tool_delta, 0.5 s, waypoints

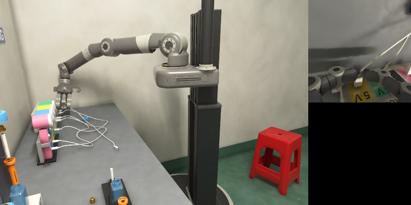R -608 416 1323, -4 93 -38, 38 -33 -86, 7, tips 0 -15 157, 30 125 157, 0 15 160, -30 125 157. Base. Camera 462, -1 28 96, 100 4 0

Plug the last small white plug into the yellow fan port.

R537508477500500500498t500500500i500501499m500498500r500500500 B500500500
